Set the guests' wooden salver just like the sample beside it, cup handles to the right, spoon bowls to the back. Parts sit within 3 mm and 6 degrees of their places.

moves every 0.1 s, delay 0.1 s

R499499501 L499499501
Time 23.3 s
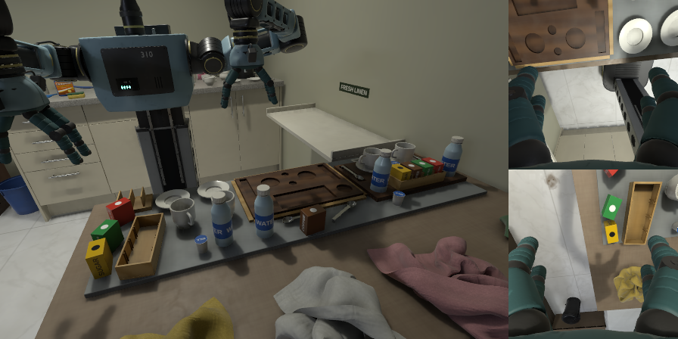C527 R406544351500600500598500518112t519434631i519566631m481566631r481434631e348499400 L496537422500600500402500482112t519566631i519434631m481434631r481566631e532500487

B500505501
B500517504
B500531507
B500540509
B500540510
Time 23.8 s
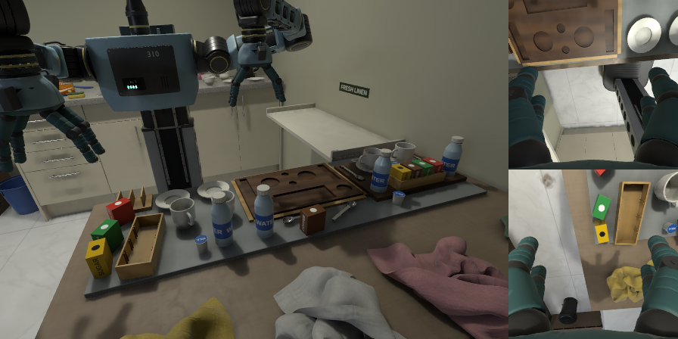C527 R419543353500600500598500520112t519434631i519566631m481566631r481434631e361499402 L508537425500600500402500481112t519566631i519434631m481434631r481566631e543500492

B500532508
B500517504
R490501500 B501507502
B502510502
B504521504
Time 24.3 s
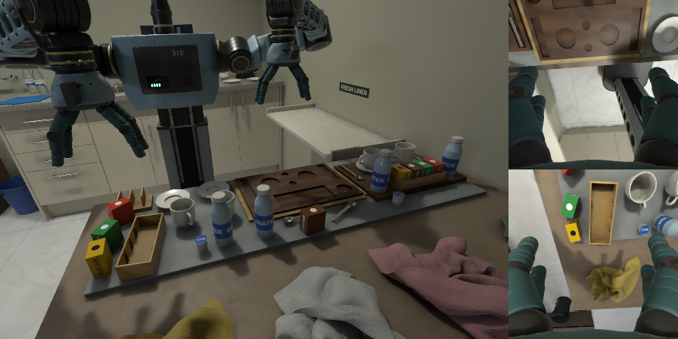C527 R430544355500600500598499521112t519434631i519566631m481566631r481434631e372500402 L518536429501600500402501479112t519566631i519434631m481434631r481566631e553499495

B507533507
B509543510
B510551511
B510556511
B511558512
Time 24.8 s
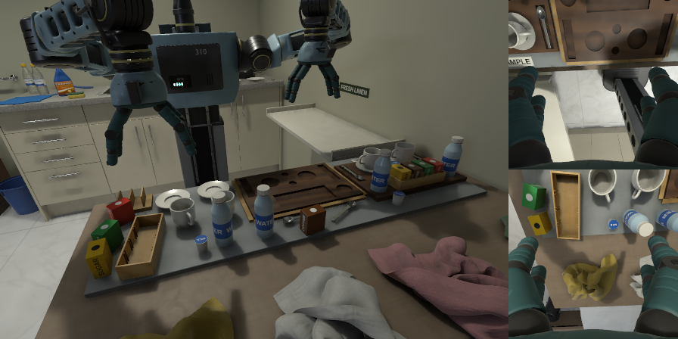C527 R462544356500600500597500525112t519434631i519566631m481566631r481434631e400499401 L547537433500600500403500475112t519566631i519434631m481434631r481566631e577500501

B511559512
B511558512
B510554511
B509549511
R496499501 B508542509
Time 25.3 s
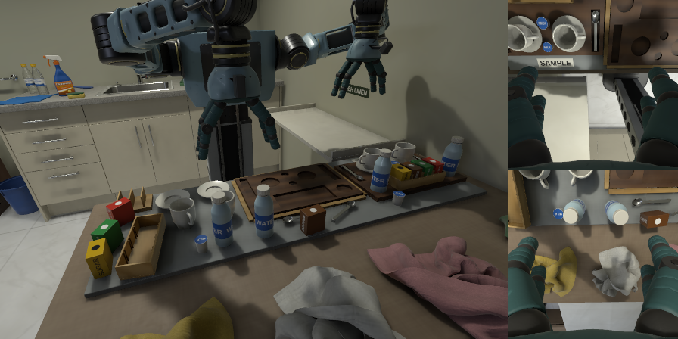C527 R499544359499600500596501529112t519434631i519566631m481566631r481434631e435499401 L581538439500600500404500471112t519566631i519434631m481434631r481566631e607500509

B506533507
B504522505
B502511502
hold
hold
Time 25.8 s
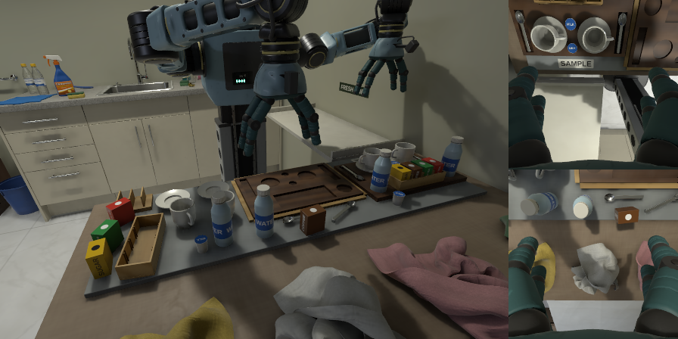C527 R511543360500600500595500530112t519434631i519566631m481566631r481434631e446499402 L591537442500600500405500470112t519566631i519434631m481434631r481566631e618499511

hold
hold
hold
hold
hold
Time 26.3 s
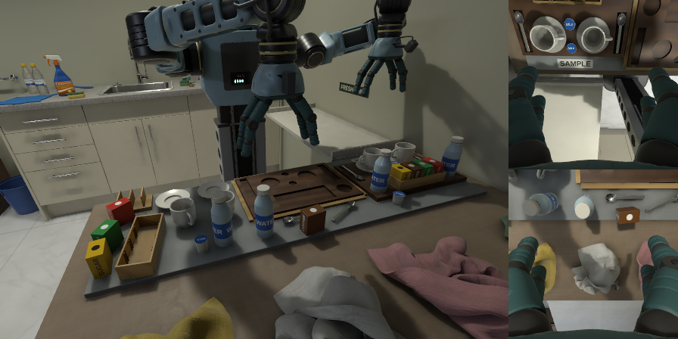C527 R511544360500600500595500530112t519434631i519566631m481566631r481434631e447499402 L591537442500600500405500470112t519566631i519434631m481434631r481566631e618500512

hold
L498492497t500493500i500507500m500507500r500493500
L499487492t500488500i500512500m500512500r500488500
L499486478t500488500i500512500m500512500r500488500e496482479
L499491465500501500500t500489500i500511500m500511500r500489500e493476469
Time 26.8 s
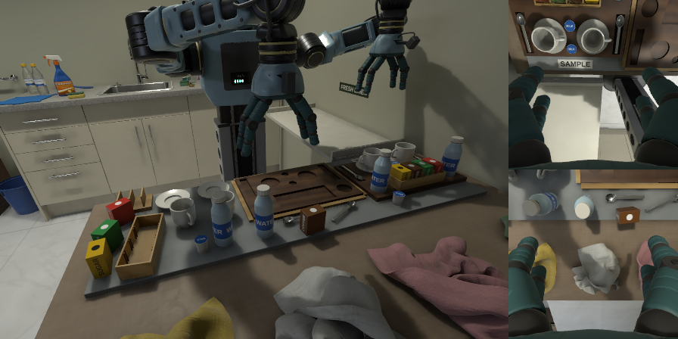C527 R511543360500600500595500530112t519434631i519566631m481566631r481434631e447499402 L591534439500600500405500470095t519555631i519444631m481444631r481556631e617496509

L498497456t500489500i500511500m500511500r500489500
L498502452t500489500i500511500m500511500r500489500
L498507452499501499500t500489500i500511500m500511500r500489500
L499510452t500489500i500511500m500511500r500489500
L499514454499502500500t500489500i500511500m500511500r500489500
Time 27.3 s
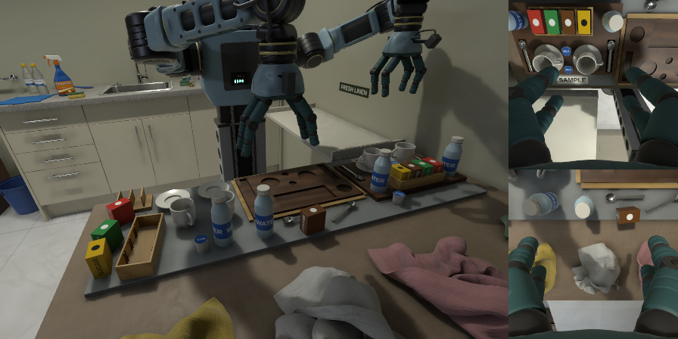C527 R510544360500600500595500530112t519434631i519566631m481566631r481434631e447499402 L592535419500600501404500471063t519539631i519459631m481459631r481541631e613487492

L499518455t500489500i500511500m500511500r500489500
L499524457498502500500t500495500i500506500m500506500r500494500e484499462
L499529460t500496500i500505500m500505500r500495500
L499533464498502499500t500497499i500503499m500503499r500497499
L499537468t500493498i500510498m500510498r500490498
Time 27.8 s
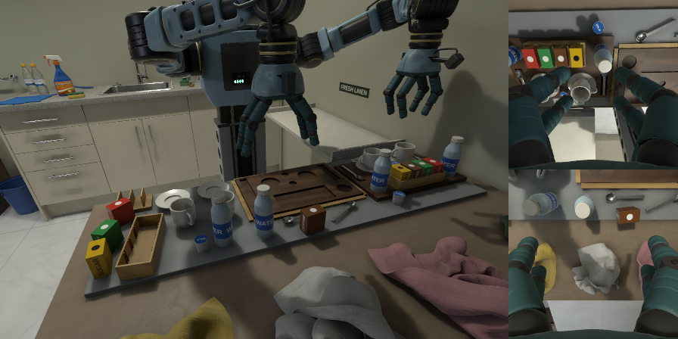C527 R510544360500600500595500530112t519434631i519566631m481566631r481434631e447499402 L593546400500600501404500474043t519528631i519469631m481469631r481531631e607487475

L499540473t500498499i500504499m500504499r500496499
L499543477499501500500t500502500i500501500m500501500r500499500
L500546482t500503501
L500547485499502499500t500502501
L500549489
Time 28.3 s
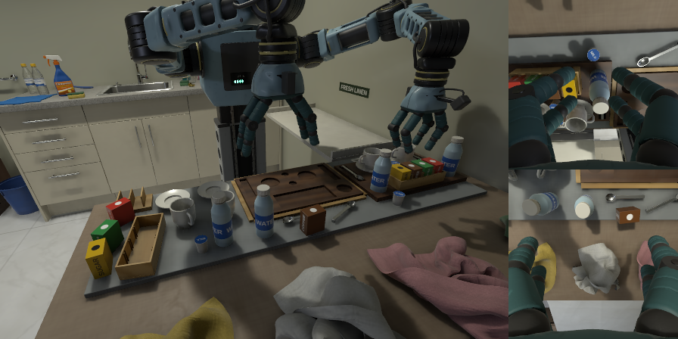C527 R510544360500600500595500530112t519434631i519566631m481566631r481434631e447499402 L593564390500600501403500476039t519528631i519473631m481473631r481527631e604495464

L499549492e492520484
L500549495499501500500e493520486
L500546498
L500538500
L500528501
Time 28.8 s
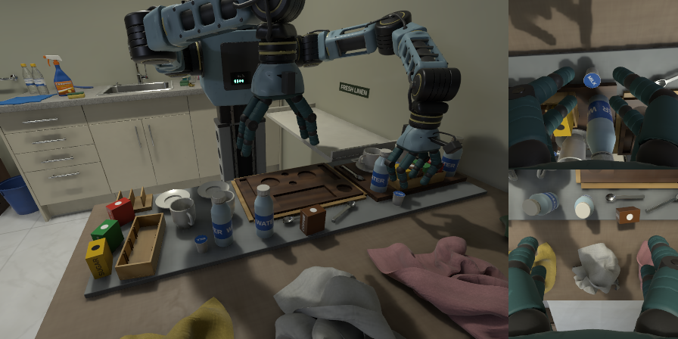C527 R510544360500600500595500530112t519434631i519566631m481566631r481434631e447499402 L593585387500600501403500477039t519528631i519473631m481473631r481527631e601503459

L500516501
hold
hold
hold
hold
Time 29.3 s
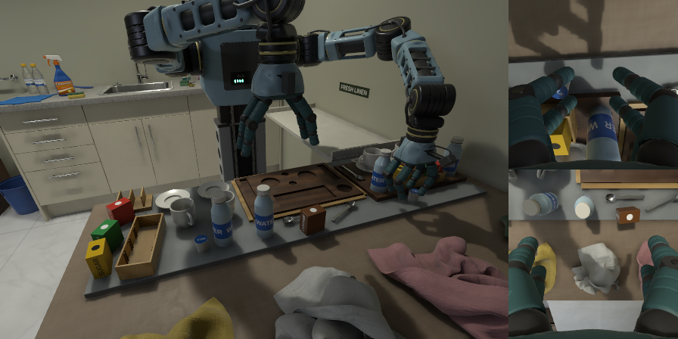C527 R510543360500600500595500530112t519434631i519566631m481566631r481434631e447499402 L593589387500600500403500477039t519528631i519473631m481473631r481527631e601505458

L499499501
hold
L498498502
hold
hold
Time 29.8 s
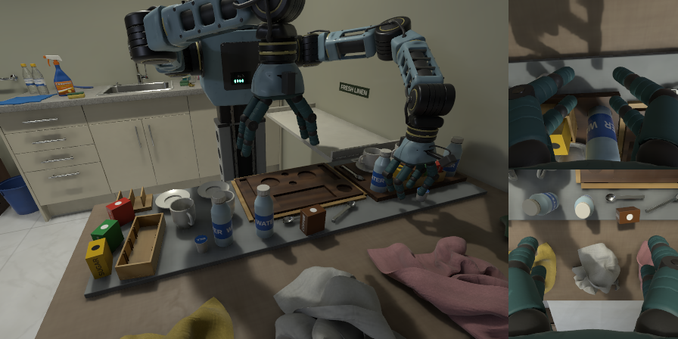C527 R510544360500600500595500530112t519434631i519566631m481566631r481434631e447499402 L593589387500600500403500477039t519528631i519473631m481473631r481527631e601505458

hold
L503494502500503500500
L509490503500506500500
L521489505500513500500
L532492506500519500500
L537497507500521500500
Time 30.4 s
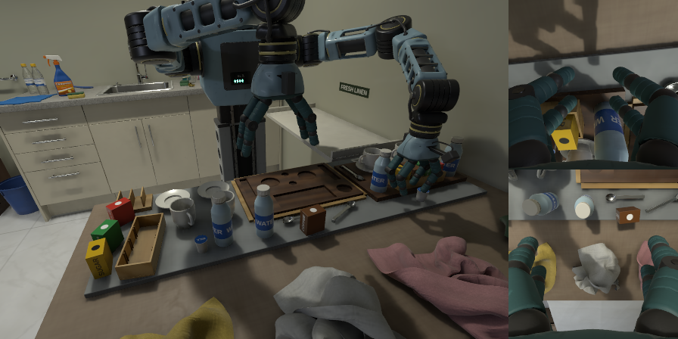C527 R510544360500600500595500530112t519434631i519566631m481566631r481434631e447499402 L598586388500600500401500487039t519528631i519473631m481473631r481527631e604505461

L535501507500519499500
L524506506500513499500
L512509504
L504508502500503500500
hold
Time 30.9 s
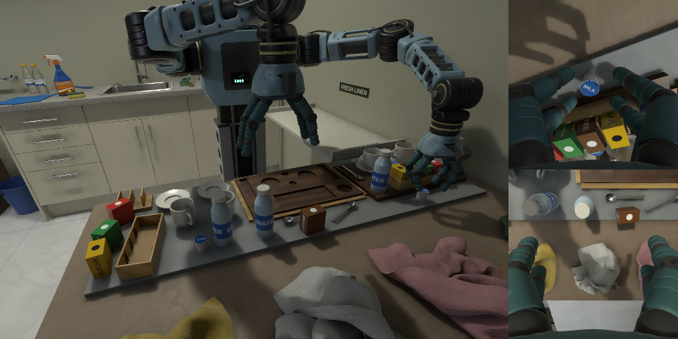C527 R511543360500600500595500530112t519434631i519566631m481566631r481434631e447499402 L609588391500600500400500508039t519528631i519473631m481473631r481527631e606507463

hold
hold
hold
L499504501
L500509500500499499500
L500514500
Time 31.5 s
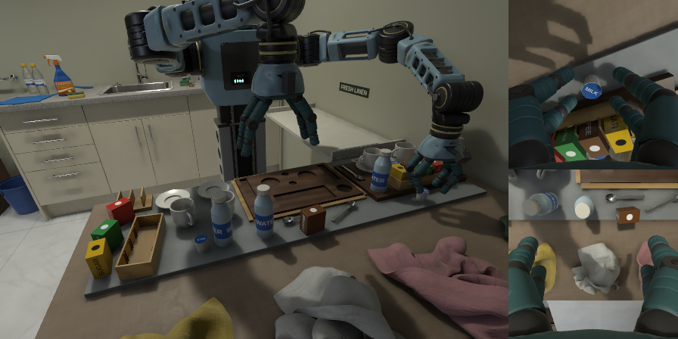C527 R510543360500600500595500530112t519434631i519566631m481566631r481434631e447499402 L609590391500600500400500509039t519528631i519473631m481473631r481527631e605509463

L499515500
L498514501499500500500
L499510501
L499506502
hold
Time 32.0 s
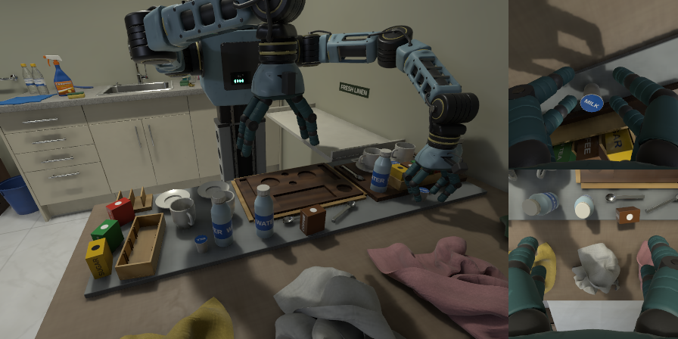C527 R511544360500600500595500530112t519434631i519566631m481566631r481434631e447499402 L610596390500600500400500508039t519528631i519473631m481473631r481527631e605511462

L499500501
Lt500495500i500504500m500504500r500496500
hold
Lt500495500i500504500m500504500r500496500
Lt500495500i500504500m500504500r500496500
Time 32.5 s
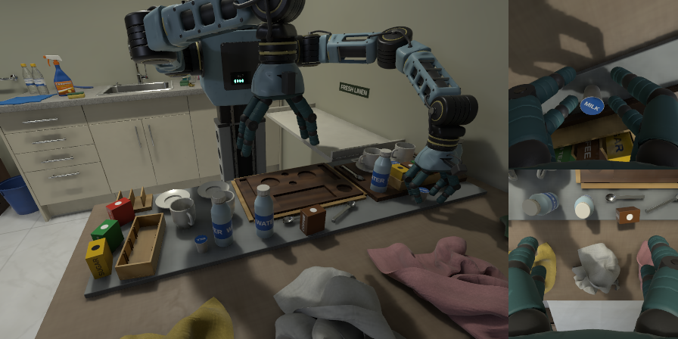C527 R510544360500600500595500530112t519434631i519566631m481566631r481434631e447499402 L610596390500600500400500508032t519524631i519476631m481476631r481524631e605511462

Lt500495500i500504500m500504500r500496500
Li500504500m500504500r500496500
Li500502500m500502500r500498500
Lt500495498i500507498m500507498r500493498
Lt500495498i500507498m500508498r500492498
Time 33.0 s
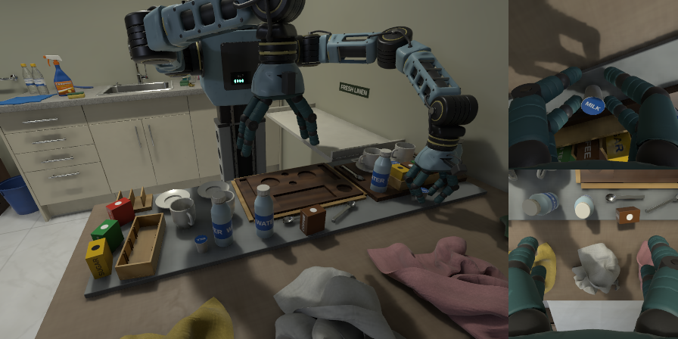C527 R510544360500600500595500530112t519434631i519566631m481566631r481434631e447499402 L610596390500600500400500508020t519517631i519481630m481480631r481520631e605511462

L499496501t500495498i500507498m500508498r500492498
L499493501
L499489501t500504502i500496502m500501501r500499501
L499486501t500505502
L499485501
